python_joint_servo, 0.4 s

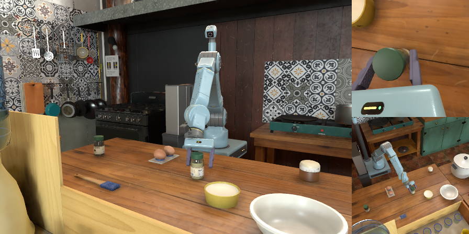R joints 72 38 -2 100 50 3 127, 254 -622 56, 21 -62 -76, -94 -33 1, 66. Torso joints 525. Camera 686 -1348 347, -55 82 -15, 83 56 -1
arm.servo_j([1.255, 0.658, -0.028, 1.743, 0.865, 0.053, 2.224])
arm.gripper.move(0.066)
torso.move(0.525)

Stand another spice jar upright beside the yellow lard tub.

arm.gripper.move(0.036)
